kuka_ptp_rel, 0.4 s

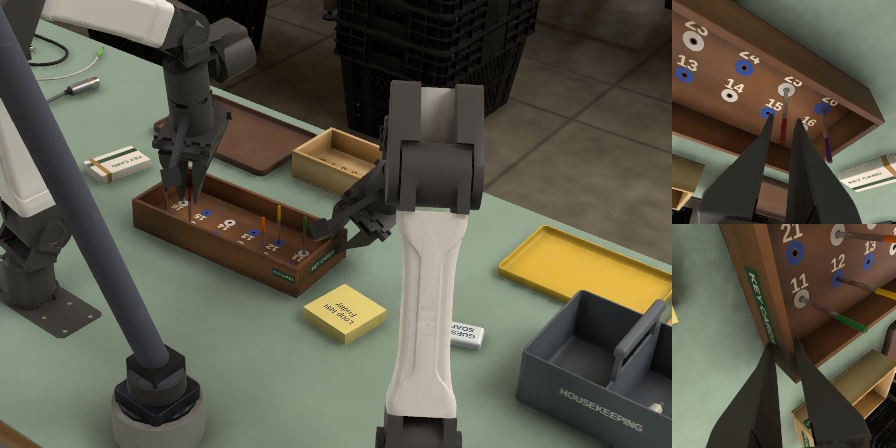R joints 38 31 92 30 68 39, 375 56 38, 11 56 -82, -10 83 55, 18. L joints 10 -8 124 53 98 36, 298 255 65, 21 10 -97, -44 90 0, 18. Camera -612 -701 875, 66 51 -54, 63 -77 5

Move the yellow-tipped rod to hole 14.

R: GRIP(16.5)
L: PTP_REL {A1 1.55, A2 0.03, A3 -6.02, A4 5.75, A5 0.12, A6 0.97}
